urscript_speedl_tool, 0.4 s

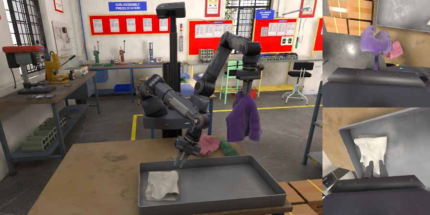R 66 553 829, -44 89 -10, 90 44 2, 16. L 443 286 1067, 0 100 1, -99 0 -12, 9. Base. Camera 665, -1 32 95, 100 3 0

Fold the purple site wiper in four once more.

speedl(in_tool([0.028, -0.066, -0.041, -0.35, 0.08, 0.38]), a=5) # right
rq_move(218) # right
speedl(in_tool([0.005, 0.026, -0.016, -0.01, 0.00, -0.23]), a=5) # left
rq_move(244) # left
set_base([0.000, 0.000, 0.000])
